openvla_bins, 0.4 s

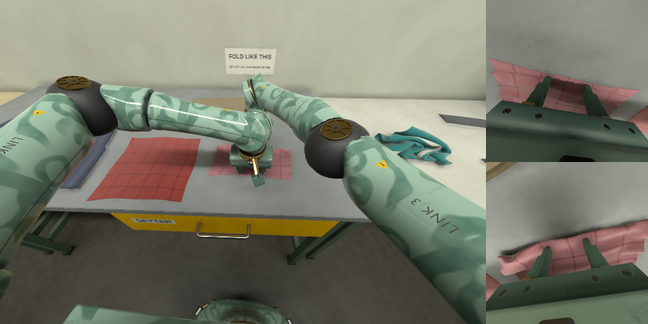R 37 -50 601, -1 72 69, 100 7 -5, 60. L 26 29 527, 3 46 89, -100 -5 6, 60. Base. Head 6 49. Camera 1275, 0 -66 -75

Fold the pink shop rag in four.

128 131 131 128 128 128 139 128 130 132 128 128 128 140 128 128 128 128 128
